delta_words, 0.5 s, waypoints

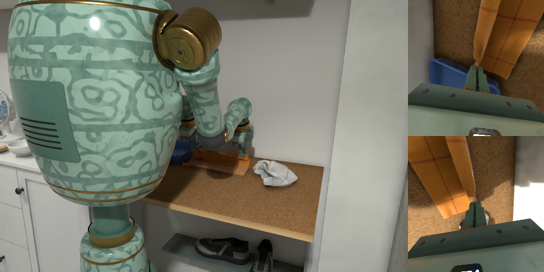R 164 377 1173, 14 94 31, 37 -34 87, 2. L -41 378 1252, 15 94 29, -37 33 -87, 3. Base. Camera 440, 0 25 97, 100 -1 0

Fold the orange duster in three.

R left 7 down 18 near 18 tipaway 4 tipright 2 open 1 L left 8 down 17 near 17 tipaway 5 tipright 2 open 1 B500500500
